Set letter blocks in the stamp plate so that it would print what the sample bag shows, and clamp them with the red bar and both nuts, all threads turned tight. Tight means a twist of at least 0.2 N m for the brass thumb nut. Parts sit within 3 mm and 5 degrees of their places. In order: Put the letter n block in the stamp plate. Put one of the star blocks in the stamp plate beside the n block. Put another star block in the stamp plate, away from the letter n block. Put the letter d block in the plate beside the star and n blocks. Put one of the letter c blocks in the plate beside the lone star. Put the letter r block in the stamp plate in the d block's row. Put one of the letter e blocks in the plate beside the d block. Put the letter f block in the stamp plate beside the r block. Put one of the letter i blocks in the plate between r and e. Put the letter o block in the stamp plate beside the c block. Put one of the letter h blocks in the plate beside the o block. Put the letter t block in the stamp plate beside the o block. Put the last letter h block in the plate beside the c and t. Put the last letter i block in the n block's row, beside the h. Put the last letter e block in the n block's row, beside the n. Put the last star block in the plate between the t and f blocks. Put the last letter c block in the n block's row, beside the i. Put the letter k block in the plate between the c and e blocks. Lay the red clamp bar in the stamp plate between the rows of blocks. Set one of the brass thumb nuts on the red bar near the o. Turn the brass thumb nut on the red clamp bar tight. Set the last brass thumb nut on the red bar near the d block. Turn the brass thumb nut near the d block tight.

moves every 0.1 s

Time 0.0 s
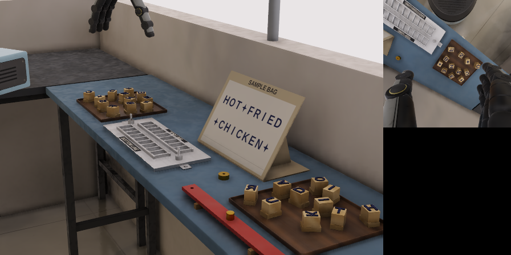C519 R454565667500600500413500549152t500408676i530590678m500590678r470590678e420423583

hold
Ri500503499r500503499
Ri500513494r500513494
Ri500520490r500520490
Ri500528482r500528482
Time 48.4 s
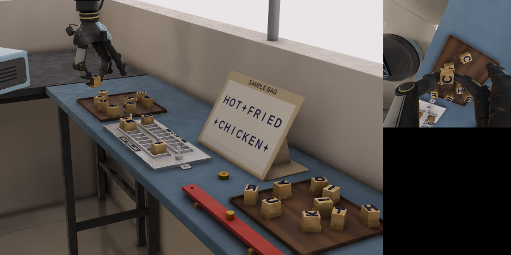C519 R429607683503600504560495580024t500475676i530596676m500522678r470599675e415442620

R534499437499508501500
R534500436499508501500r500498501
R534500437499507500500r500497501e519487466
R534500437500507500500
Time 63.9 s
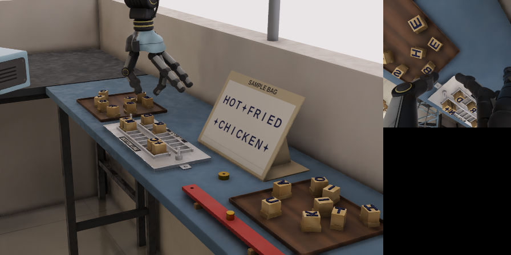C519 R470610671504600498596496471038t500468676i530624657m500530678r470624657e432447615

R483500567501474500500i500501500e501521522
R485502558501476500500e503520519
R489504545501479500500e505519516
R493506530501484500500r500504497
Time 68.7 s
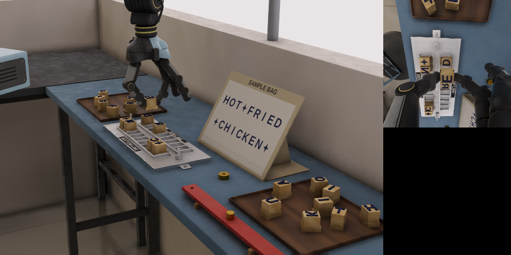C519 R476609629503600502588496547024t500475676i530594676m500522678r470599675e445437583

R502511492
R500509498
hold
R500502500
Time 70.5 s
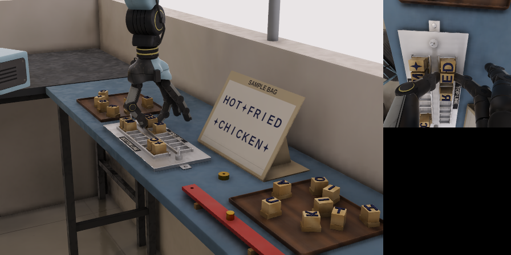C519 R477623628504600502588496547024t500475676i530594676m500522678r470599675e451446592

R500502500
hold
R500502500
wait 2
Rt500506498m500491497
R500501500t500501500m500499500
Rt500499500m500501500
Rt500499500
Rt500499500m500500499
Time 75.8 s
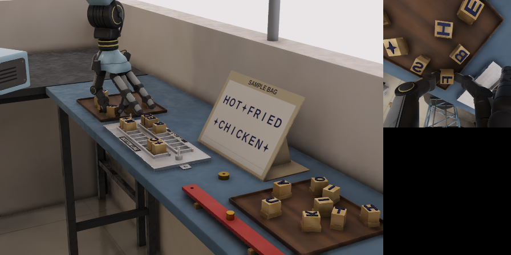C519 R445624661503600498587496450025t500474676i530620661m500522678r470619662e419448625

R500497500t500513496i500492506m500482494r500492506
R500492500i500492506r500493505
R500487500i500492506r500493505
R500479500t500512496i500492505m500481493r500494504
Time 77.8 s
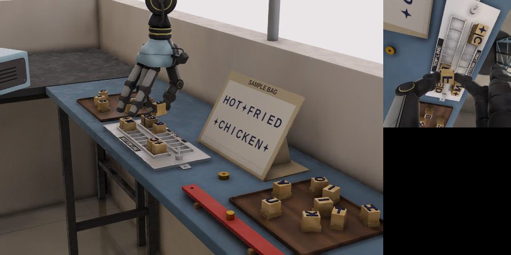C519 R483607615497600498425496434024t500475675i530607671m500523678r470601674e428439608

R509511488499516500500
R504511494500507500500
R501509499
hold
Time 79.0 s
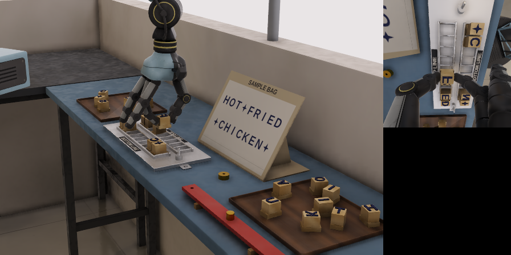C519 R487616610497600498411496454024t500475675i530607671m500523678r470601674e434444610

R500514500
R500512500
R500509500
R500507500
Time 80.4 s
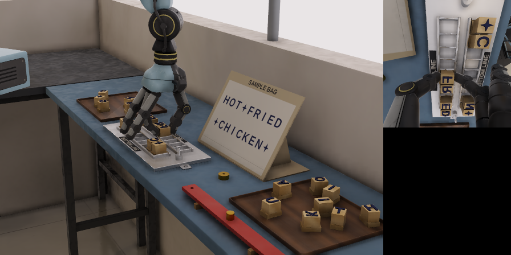C519 R487623610497600498411496454025t500475675i530607671m500523678r470601674e440449611

hold
R500500500t500499500i500500501
Rt500499500i500498502m500501500
Rt500497500i500499501m500502500
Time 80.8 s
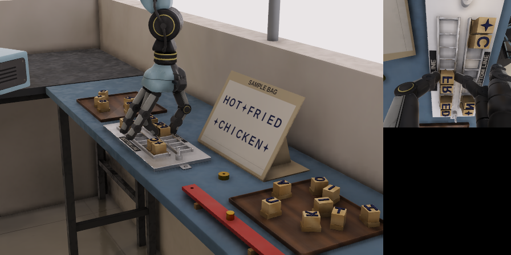C519 R487623610497600498411496454029t500473676i530605672m500525678r470601674e440449611

R500499500t500496500m500503500
R500496500t500497500
R500492500i500509494r500511493
R500485500i500511492r500517489
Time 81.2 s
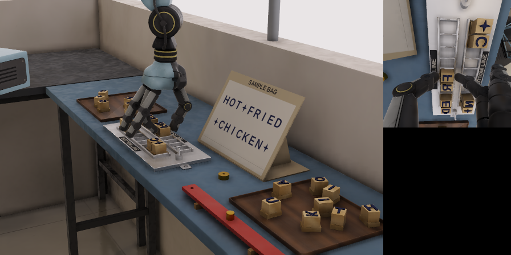C519 R487621610497600498411496454034t500470676i530607671m500528678r470602673e439448611

R500479497t500499500i500509493m500502500r500518487
R498481485500499500500i500512490r500512491
R498486470t500499500i500511491
R506488456500498501500t500499500r500505496
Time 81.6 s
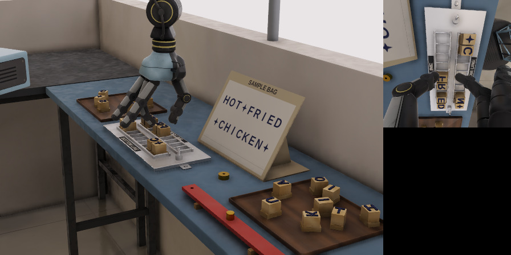C519 R487613602497600498412497453037t500469676i530617663m500529678r470618663e435442605

R515489447499496501500r500505496
R524490443499495501500i500505496r500505496
R531492442499495501500i500504496r500504496e524499467
R536493443499495501500r500503497
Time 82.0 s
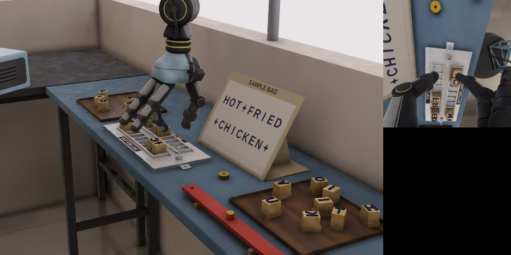C519 R496609580496600497415495447037t500469676i530623659m500530678r470622659e443439592

R539495445499495501500
R542497448499495501500
R544498449499495501500
R546498451499495501500
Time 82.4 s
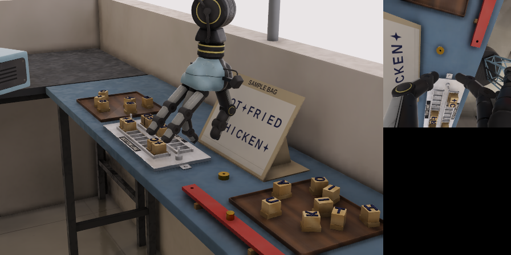C519 R516607555494600496420493440037t500469676i530625657m500530678r470624657e455444581

R547499453499495500500e529517474
R549500454499495500500e529520473
R551501455500495500500e529523476
R552502459500495500500e530527478
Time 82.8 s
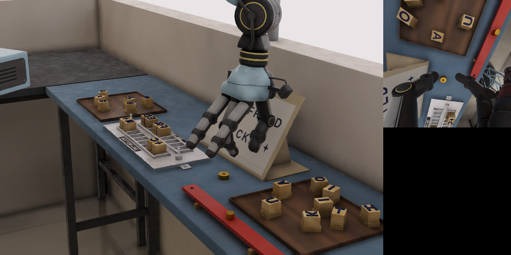C519 R535607538493600495425491434037t500469676i530625657m500530678r470624657e468453570

R554503461499495500500e530530477
R556505463499495500500
R558507468499495499500
R556509477499495499500
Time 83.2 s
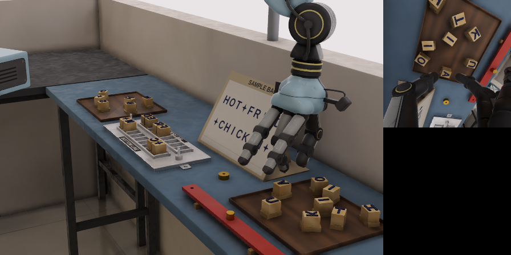C519 R562610520492599493431489428037t500469676i530625657m500530678r470624657e482468561

R551510485499495499500
R542511495500497499500
R532510502500498499500
R517510504
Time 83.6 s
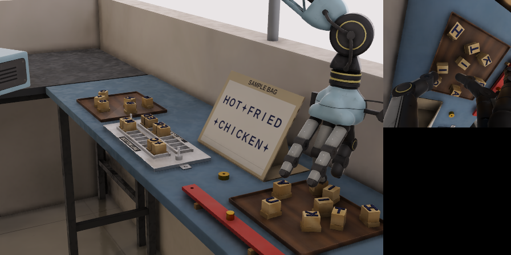C519 R579614518492599492435488425037t500469676i530625657m500530678r470624657e491484556

R506510503
R500507501
hold
hold
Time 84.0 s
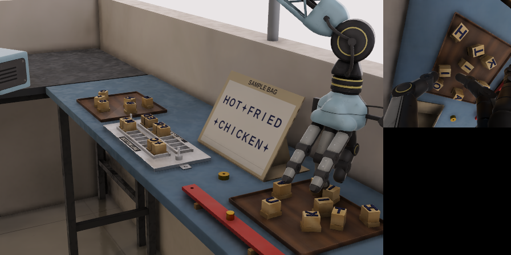C519 R579616519492599492435489425037t500469676i530625657m500530678r470624657e492487556

hold
hold
R500505502
R500509503
R500515503500499500500
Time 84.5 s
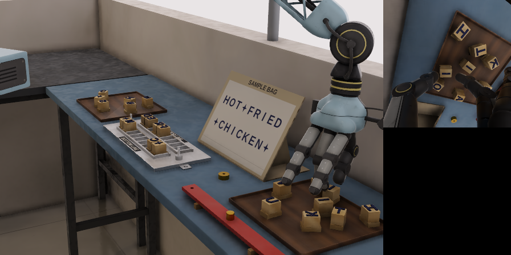C519 R579618519493599492434489425037t500469676i530625657m500530678r470624657e492488556

R500517501
R500514500
R500507500t500502500m500498500
R499502500t500505500m500495500
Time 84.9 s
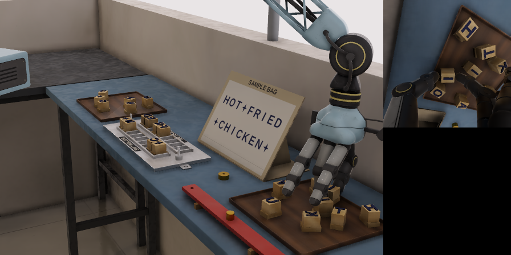C519 R580624520493599492435489425037t500469676i530625657m500529678r470624657e494491556

hold
Rt500504500m500495500
Rt500505500m500495500
Rm500495500
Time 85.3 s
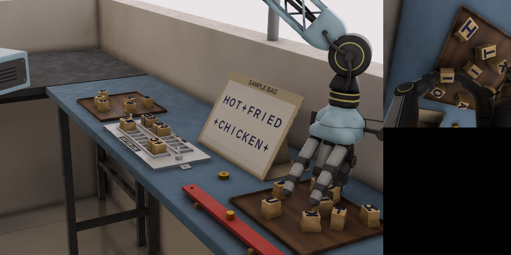C519 R579624520493599492435490425028t500473676i530625657m500524678r470624657e493491556

Rt500502500i500500501m500496499
Rt500506498i500495504m500489496r500495504
R500500500t500510496i500493506m500482493r500493506
Rt500511496i500490508m500481493r500493506
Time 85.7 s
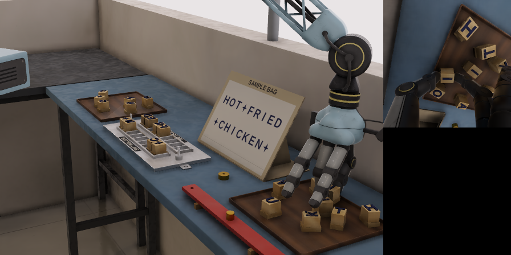C519 R579624520493599492435489425025t500474676i530619662m500523678r470621660e494491556

Rt500513496i500493506m500480493r500492506
R500499500i500495503r500492506
R500497500i500497502m500481493r500492506
R500493500i500496502r500492505
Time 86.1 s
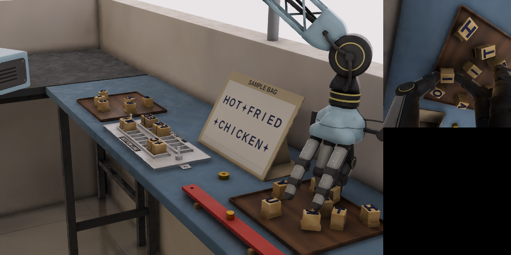C519 R579624520493599492435489425024t500475676i530611668m500522678r470612667e494491556

R500487500i500493504r500492505
R500478500r500492505
R497471500i500493504r500492505
R483475500500496500500i500493504r500493504
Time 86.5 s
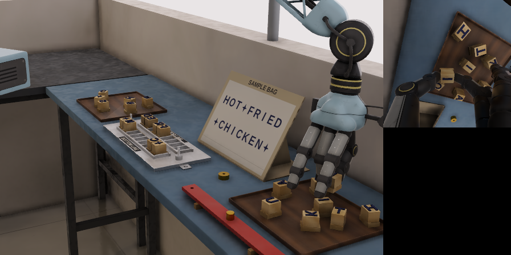C519 R579615519493599492435489425024t500475676i530604672m500522678r470603673e491485557

R467483502500490500500
R453488510500480500500e474452504
R446488519500472500500
R441489529500466501500
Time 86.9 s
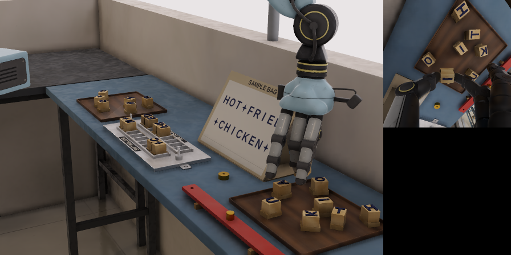C519 R561609523496599491458490410024t500475676i530599675m500522678r470598675e480466559

R439490537500462501500
R440492543500460501500
R441493545500460501500
R443495548500460501500e465467505
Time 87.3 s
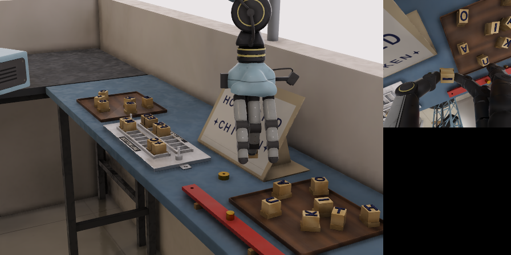C519 R535606540503599490515489402024t500475676i530599675m500522678r470598675e464446562

R445496549500460501500e467471504
R447497551500461501500e470476505
R449498553500461501500e473480507
R451499555500460501500e476484509
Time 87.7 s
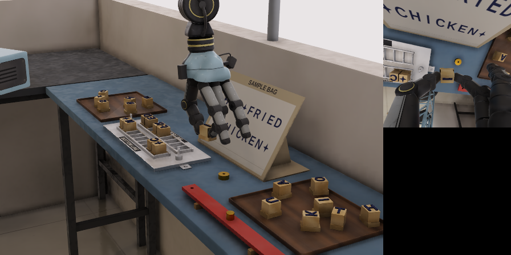C519 R512605562508599492568488428024t500475676i530599675m500522678r470598675e450435565

R453500555500460501500
R455501557500461501500
R457502559501461501500
R460504561501461501500
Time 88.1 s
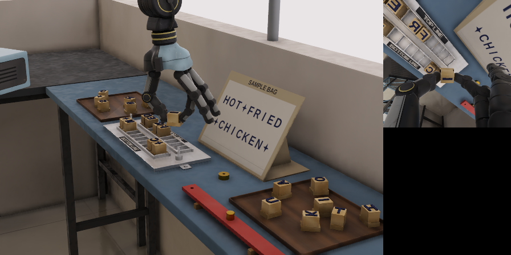C519 R492605587512599497597488480024t500475676i530599675m500522678r470598675e441431572

R465506561500461501500
R473508560500463501500
R481509556501467501500
R491510546501476501500
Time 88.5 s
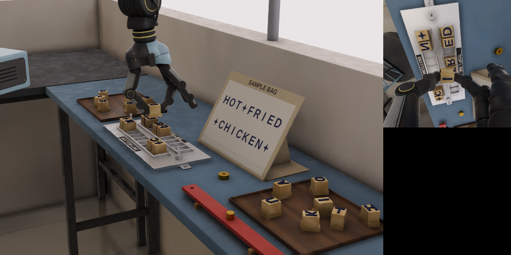C519 R480608613511599503593489534024t500475676i530599675m500522678r470598675e439432582

R500510536501485501500
R503509521501493501500
R502508507
R500505499501500500500
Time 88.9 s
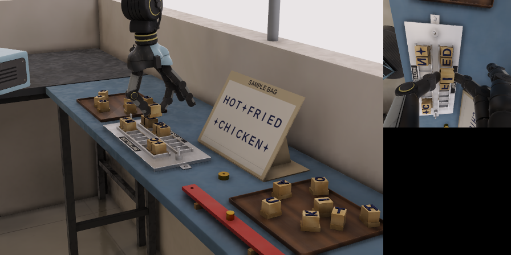C519 R479612623509599505587490548024t500475676i530599675m500522678r470598675e443437587

R501502499
hold
hold
R500500500
hold
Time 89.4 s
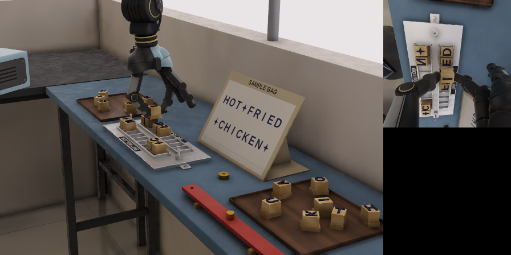C519 R480613623509599505587489547024t500475676i530599675m500522678r470598675e443437587

hold
R501500498
R501501497500499500500
R501502497
R501504499
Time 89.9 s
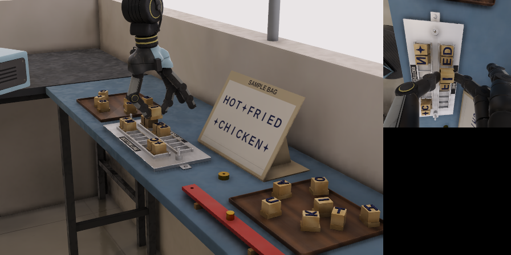C519 R480613622509599506587489548024t500475676i530599675m500522678r470598675e444437586

R500510500
R500516500
R500516500
R500512500
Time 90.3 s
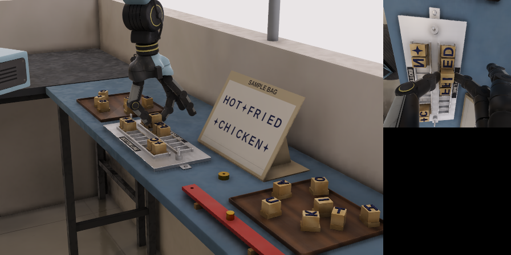C519 R480619622509599505587489548024t500475676i530599675m500522678r470598675e447441590

R499509499
R500507500
R500505501
R500506500
